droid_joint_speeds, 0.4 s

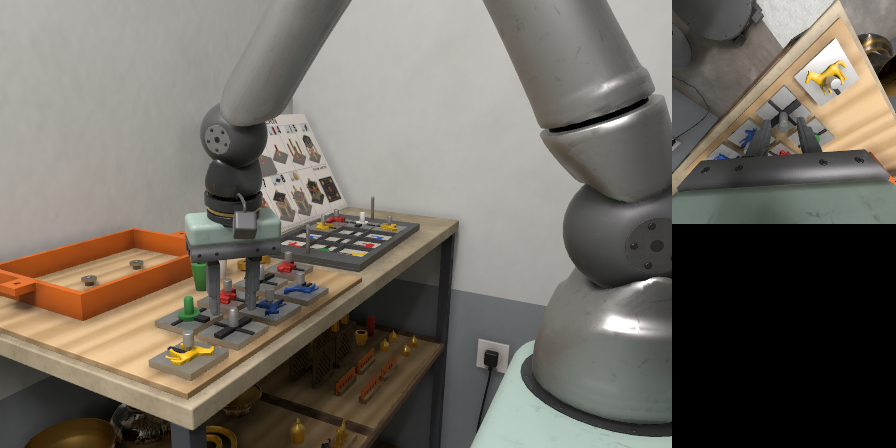R joints -21 22 -16 122 -1 30 46, 484 35 58, 12 -10 -99, 62 78 0, 36. Torso joints 477. Base. Camera 52 559 328, 46 -86 -24, -88 -47 1

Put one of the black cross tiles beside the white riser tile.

[0.01, 0.05, 0.01, 0.01, 0.01, -0.06, -0.01, 1.00, 0.000, 0.000, 0.000, 0.000]
